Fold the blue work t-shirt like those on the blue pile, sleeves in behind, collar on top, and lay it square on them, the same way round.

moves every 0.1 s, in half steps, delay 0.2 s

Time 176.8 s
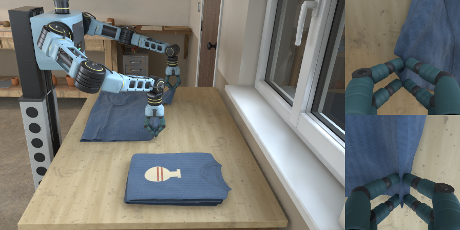C524 R486656554501600500600499504000t519491628i519507628m481508628r481492629e431579504 L506648679504600500400504496000t519510629i519494628m481492629r481509629e432580707

R483482498502500495500 L445444496e467476543
R481482499501502493500 L438446495499500498500
R478484498501500493500 L435450495
R474482498501500493500 L429452496499500498500
R471484498500500491500 L423454497
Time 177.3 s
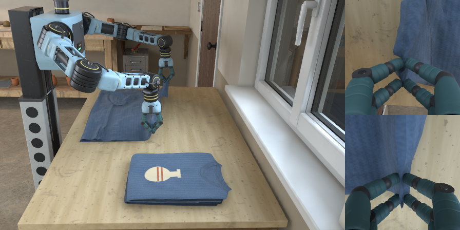C524 R483652554505600500600495504000t519491628i519507628m481508629r481492629e428578501 L495635679507600500400507496000t519510629i519494628m481492629r481508629e424575717

R471484498501500490500 L416456496
R469486497501500490500i500468477 L412458494
R469488497501500490500 L410466495
R469492497500500491500 L409474493
R469496497500500491500 L410486495
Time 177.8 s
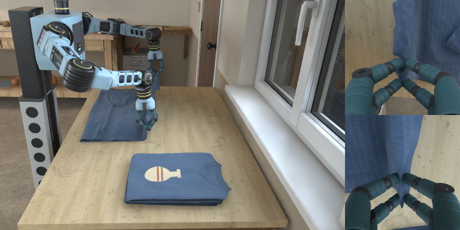C524 R478649554512599500599488504000t519491628i519507628m481508629r481492629e423576497 L479625678509600500400509496000t519510629i519494628m481492629r481508629e414571726

R469498497501500490500 L410496495499500507500
R469500497500500488500 L410508495500500512500
R469504497500500488500 L408518494499500514500
R469506497500500488500 L409526493499500514500
R470508499500500488500 L410534495498500517500
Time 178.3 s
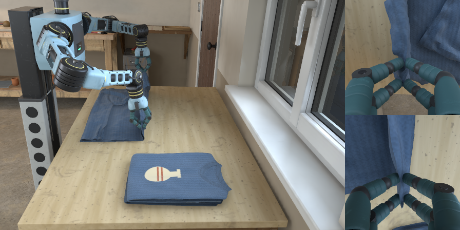C524 R472648554519598501598481504000t519491628i519507628m481508629r481492629e418575493 L461622677507600500400507496000t519510629i519494628m481492629r481508629e404568732

R471510498500500488500 L415538495498500517500
R474510498501500490500 L422540495499500514500
R476510497501500490500 L433540494498500513500r500466475
R477510499501500490500 L441538496500500512500
R480510497501500490500 L448538497
